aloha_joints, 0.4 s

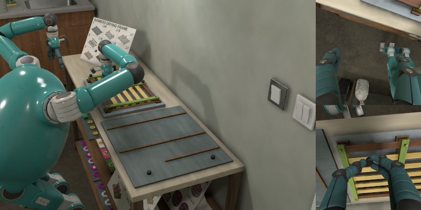R joints 127 29 -72 92 99 -93 15, 438 92 105, 1 3 -100, 25 97 3, 8, tips 0 -12 145, 12 12 146, -12 12 146. L joints 124 130 -69 132 -60 104 -56, 291 404 191, 0 0 -100, 0 -100 0, 126, tips 0 75 145, 12 -74 147, -12 -74 147. Torso joints 354. Base. Camera -343 -1458 958, 51 71 -48, 82 -58 0
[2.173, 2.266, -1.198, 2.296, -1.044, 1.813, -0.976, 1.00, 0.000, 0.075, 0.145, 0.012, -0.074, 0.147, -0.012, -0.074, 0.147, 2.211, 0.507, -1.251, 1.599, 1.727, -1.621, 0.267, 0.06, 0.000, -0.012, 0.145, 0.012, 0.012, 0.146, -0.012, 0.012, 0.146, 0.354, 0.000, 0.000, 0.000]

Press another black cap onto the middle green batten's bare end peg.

[2.174, 2.266, -1.196, 2.295, -1.042, 1.815, -0.975, 1.00, 0.000, 0.075, 0.145, 0.012, -0.074, 0.147, -0.012, -0.074, 0.147, 2.283, 0.204, -1.268, 1.188, 1.695, -1.607, 0.146, 0.00, 0.000, -0.004, 0.141, 0.012, 0.006, 0.143, -0.012, 0.004, 0.143, 0.353, 0.000, 0.000, 0.000]
